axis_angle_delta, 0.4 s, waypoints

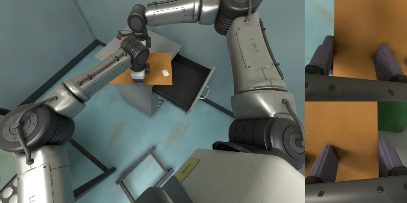R 565 -288 894, -7 6 -100, 73 -68 -9, 65. L 466 -196 893, 6 -6 -100, 73 -68 9, 65. Base. Camera 202 -38 1345, 27 -24 -93, -67 -74 0

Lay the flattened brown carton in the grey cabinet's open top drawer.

right position: -0.4 0.5 0.0; rotation: 0.58 0.78 0.24 1.1; gripper: 6.4
left position: 0.4 -0.2 0.0; rotation: -0.71 -0.65 0.27 1.0; gripper: 6.4
base: 1.8 0.4 -13.4
